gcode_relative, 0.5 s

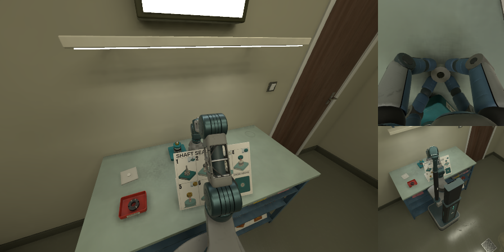R 611 -113 19, 0 0 -100, -17 99 0, 28, tips 0 -24 157, 23 0 158, 0 23 158, -24 0 158. Base. Camera 24 135 727, 79 -26 -56, -32 -95 0

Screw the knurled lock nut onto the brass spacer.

G91 G1 X0.6 Y0.4 Z25.0 A0.0 B0.0 C2.8 S12.3
M100 (thumb) 0.0 1.4 -1.1
M100 (index) -2.5 0.0 -2.0
M100 (middle) 0.0 -2.5 -1.8
M100 (ring) 2.2 0.0 -1.9
